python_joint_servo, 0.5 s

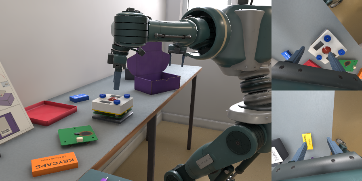R joints 89 42 -93 78 -94 85 -90, 563 -268 101, 7 -4 -100, -80 -60 -3, 67. L joints 62 97 -63 134 -96 84 -86, 313 384 127, 13 7 -99, -82 57 -7, 80. Torso joints 314. Base. Camera -477 963 372, 73 -63 -27, -65 -76 2
right.servo_j([1.557, 0.726, -1.615, 1.359, -1.647, 1.483, -1.572])
right.gripper.move(0.067)
left.servo_j([1.087, 1.687, -1.101, 2.337, -1.673, 1.464, -1.504])
left.gripper.move(0.080)
torso.move(0.314)
base.move(0.000, 0.000, 0.000)

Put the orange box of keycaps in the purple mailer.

right.servo_j([1.495, 0.498, -1.603, 1.028, -1.591, 1.477, -1.520])
left.servo_j([1.104, 1.940, -1.205, 2.118, -1.473, 1.426, -1.672])
